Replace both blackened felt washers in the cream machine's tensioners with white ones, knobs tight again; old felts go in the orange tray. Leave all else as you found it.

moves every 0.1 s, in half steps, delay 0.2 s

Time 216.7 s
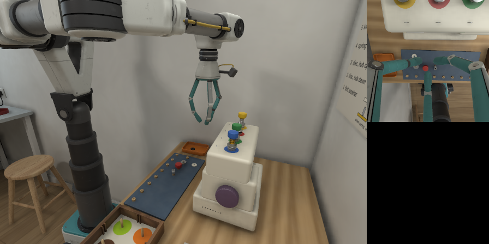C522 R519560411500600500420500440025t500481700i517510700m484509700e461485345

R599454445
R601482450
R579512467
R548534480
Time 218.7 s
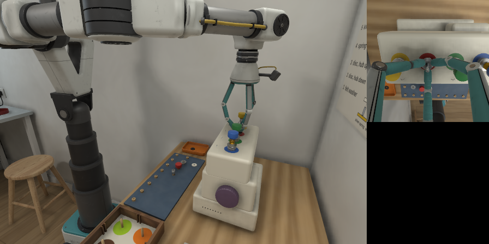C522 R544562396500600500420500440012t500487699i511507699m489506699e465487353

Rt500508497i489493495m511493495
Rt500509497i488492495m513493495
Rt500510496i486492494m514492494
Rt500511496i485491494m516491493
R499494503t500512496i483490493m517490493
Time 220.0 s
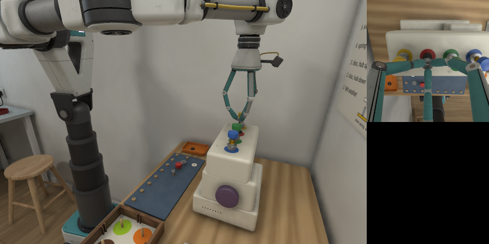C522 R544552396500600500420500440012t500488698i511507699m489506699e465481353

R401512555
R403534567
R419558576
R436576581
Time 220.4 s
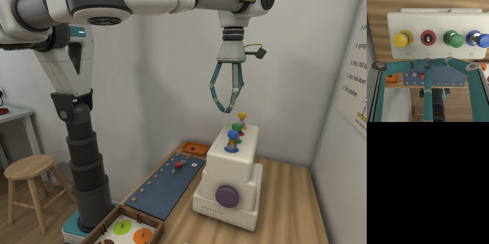C522 R534548401501600500420500440012t500488698i511507699m489506699e461478347

R449588582
R456592582
R458594583
R459594581
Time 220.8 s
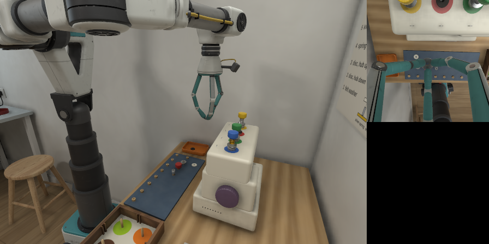C522 R519561415501600499420500441012t500488698i511507699m489506699e462484347

R460594583
R460594583
R459594581
R461594578
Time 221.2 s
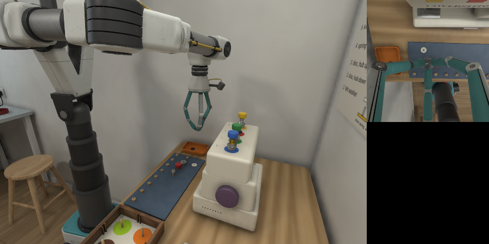C522 R512578430500600500420500440012t500488698i511507699m489506699e466492355

R467592566
R474586550
R483566530
R490542514
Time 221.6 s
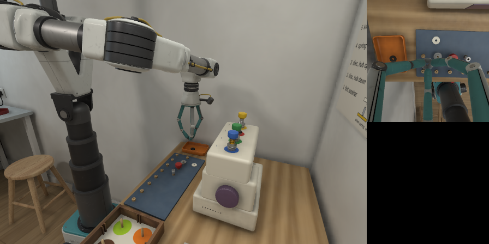C522 R506593442500600500420500440012t500488698i511507699m489506699e470502365

R498520505
hold
hold
hold
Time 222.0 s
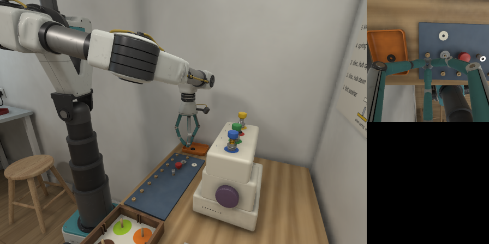C522 R504604447500600500420500441012t500488698i511507699m489506699e470508368

R498512501
R498530501
R496552501
R496560501
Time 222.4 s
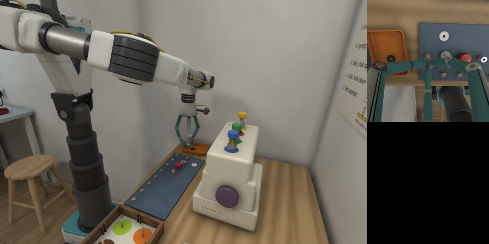C522 R504606447500600500420500440012t500488698i511507699m489506699e470508368

R498556501
R498542501t500513495m517490492
R499522503t500508497i488493495m512493495
R499508503t500500499i498498499m502499499
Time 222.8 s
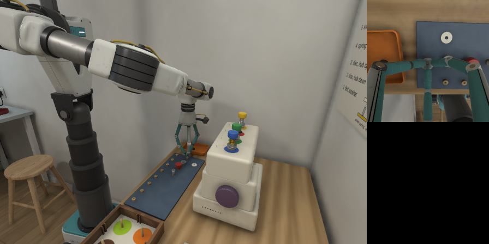C522 R503615447500600500420500440012t500488698i511507699m489506699e469514370

Rt500494501i504502500m495503500
Rt500493502i506503501m494504501
Rt500494502m493504501
Ri503501501m497501501
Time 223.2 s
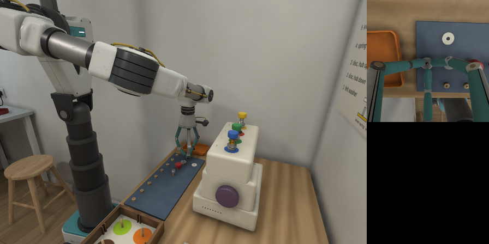C522 R503618447500600500420500440017t500484698i512508699m488507699e468515371

Rt500500499
Rt500501500m501500500
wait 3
R499472503
R499444503
R501420497
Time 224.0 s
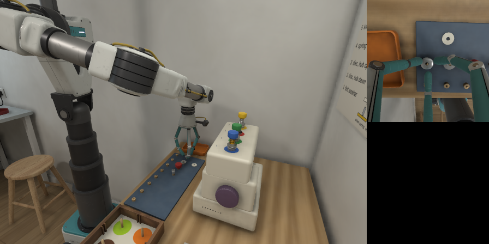C522 R503618447500600500420500440025t500481700i517509700m484510700e469515371

R504414488i499500500m500499500
R514408469e500442466
R526402450
R532398435
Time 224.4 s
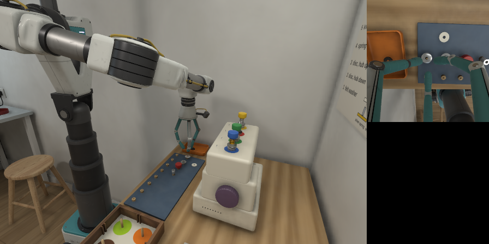C522 R504609446500600500420500440025t500481700i517509700m484510700e469509368

R532400431
R534398430
R536398429
R534398430
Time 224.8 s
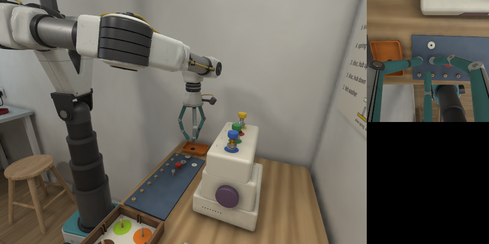C522 R509590435500600500420500440024t500481700i516509700m484509700e468498359

R534400430
R534400430
R537400431
R540402430
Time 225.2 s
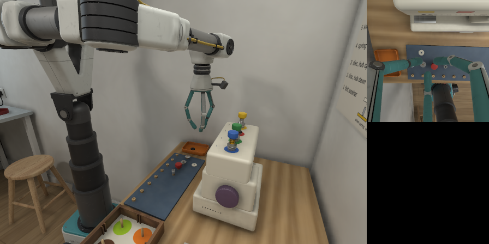C522 R515572422500600500420500440024t500481700i516509700m484509700e464489350

R549408429
R564424432
R580442434
R591466445
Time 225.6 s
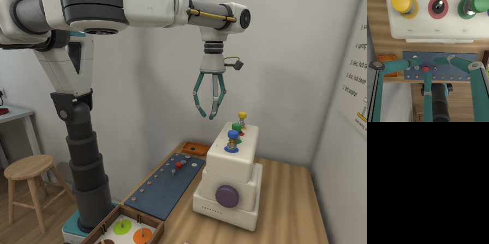C522 R523555409500600500420500440024t500481700i516509700m484509700e461481345

R590488454
R568514471
R541536485
R517554494
